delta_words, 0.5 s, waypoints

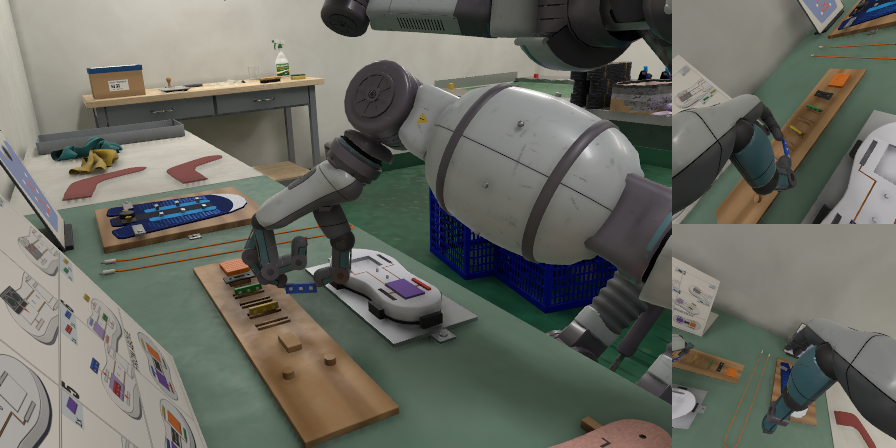R -96 -88 953, 0 100 -1, -97 0 -25, 119, tips 21 -14 152, 30 130 154, 6 130 155. L -64 294 636, -3 100 -1, 100 3 -1, 18, tips 24 -31 133, 26 -84 136, 9 -55 82. Camera 351, -2 32 95, 100 7 0

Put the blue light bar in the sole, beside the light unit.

R right 0 L right 54 up 7 away 9 tipaway 1 cw 31 close 15t501490497i501510496m500500497
